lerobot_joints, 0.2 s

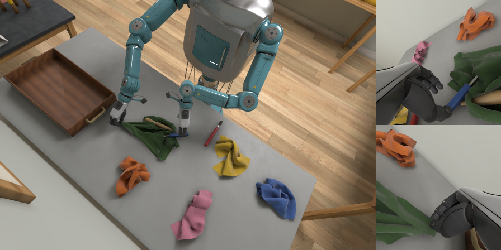R joints 71 17 -86 53 32 -42 60, 684 -146 829, 14 0 -99, 99 0 14, 0, tips 16 43 122, 21 56 124, 5 57 124. L joints 57 19 -67 94 16 -105 97, 525 133 873, 0 0 -100, -76 -66 0, 39, tips 15 -19 124, 21 -74 125, 4 -74 125. Torso joints 325. Base. Camera 949 357 1792, -44 -20 -87, -60 79 12
{"right_j1.pos": 71.0, "right_j2.pos": 17.0, "right_j3.pos": -85.8, "right_j4.pos": 52.9, "right_j5.pos": 32.5, "right_j6.pos": -41.9, "right_j7.pos": 60.4, "right_grip.pos": 0, "right_thumb_x.pos": 16.2, "right_thumb_y.pos": 42.5, "right_thumb_z.pos": 122.4, "right_index_x.pos": 21.0, "right_index_y.pos": 56.1, "right_index_z.pos": 124.3, "right_middle_x.pos": 4.6, "right_middle_y.pos": 57.0, "right_middle_z.pos": 123.6, "left_j1.pos": 56.7, "left_j2.pos": 19.2, "left_j3.pos": -67.2, "left_j4.pos": 93.5, "left_j5.pos": 15.7, "left_j6.pos": -105.5, "left_j7.pos": 96.9, "left_grip.pos": 41, "left_thumb_x.pos": 15.1, "left_thumb_y.pos": -19.5, "left_thumb_z.pos": 124.2, "left_index_x.pos": 21.4, "left_index_y.pos": -73.6, "left_index_z.pos": 125.3, "left_middle_x.pos": 4.2, "left_middle_y.pos": -74.2, "left_middle_z.pos": 125.4, "t1.pos": 324.8, "forward.pos": 0.0, "left.pos": 0.0, "turn_left.pos": 0.0}

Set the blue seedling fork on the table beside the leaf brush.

{"right_j1.pos": 71.0, "right_j2.pos": 17.0, "right_j3.pos": -85.8, "right_j4.pos": 52.9, "right_j5.pos": 32.5, "right_j6.pos": -41.9, "right_j7.pos": 60.4, "right_grip.pos": 0, "right_thumb_x.pos": 16.6, "right_thumb_y.pos": 47.5, "right_thumb_z.pos": 120.4, "right_index_x.pos": 20.6, "right_index_y.pos": 51.1, "right_index_z.pos": 122.4, "right_middle_x.pos": 4.6, "right_middle_y.pos": 56.0, "right_middle_z.pos": 123.2, "left_j1.pos": 54.8, "left_j2.pos": 18.8, "left_j3.pos": -67.0, "left_j4.pos": 91.7, "left_j5.pos": 14.1, "left_j6.pos": -105.7, "left_j7.pos": 100.0, "left_grip.pos": 35, "left_thumb_x.pos": 15.1, "left_thumb_y.pos": -21.5, "left_thumb_z.pos": 124.2, "left_index_x.pos": 21.4, "left_index_y.pos": -72.6, "left_index_z.pos": 125.3, "left_middle_x.pos": 4.2, "left_middle_y.pos": -72.5, "left_middle_z.pos": 125.4, "t1.pos": 324.8, "forward.pos": 0.0, "left.pos": -0.1, "turn_left.pos": 0.0}
